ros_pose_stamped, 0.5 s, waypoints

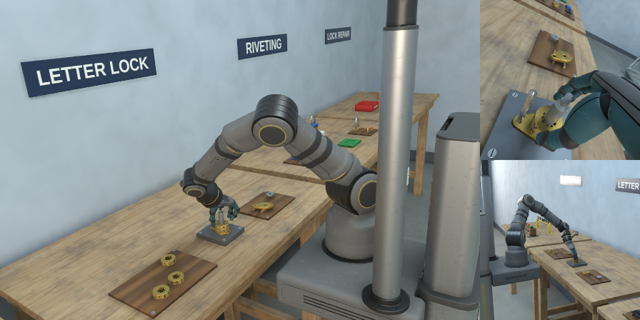R 458 7 55, 28 -12 -95, -36 -93 1, 48, tips 13 9 105, 20 69 106, 5 70 105. Base. Camera -214 835 595, 55 -77 -32, -83 -56 -7
pose: {position: {x: 0.4582, y: 0.0065, z: 0.0546}, orientation: {x: 0.971, y: -0.181, z: 0.152, w: 0.035}}
gripper: {position: 0.0482}
thumb: {thumb_x: 0.0128, thumb_y: 0.0087, thumb_z: 0.1046}
index: {index_x: 0.0202, index_y: 0.0694, index_z: 0.1056}
middle: {middle_x: 0.0052, middle_y: 0.0697, middle_z: 0.1051}
base: {forward: 0.0000, left: 0.0000, turn_left: 0.000}

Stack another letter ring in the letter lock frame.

pose: {position: {x: 0.4500, y: 0.0319, z: 0.1330}, orientation: {x: 0.983, y: -0.093, z: 0.156, w: 0.020}}
gripper: {position: 0.0487}
thumb: {thumb_x: 0.0129, thumb_y: 0.0084, thumb_z: 0.1046}
middle: {middle_x: 0.0052, middle_y: 0.0692, middle_z: 0.1051}
base: {forward: 0.0001, left: -0.0001, turn_left: 0.000}
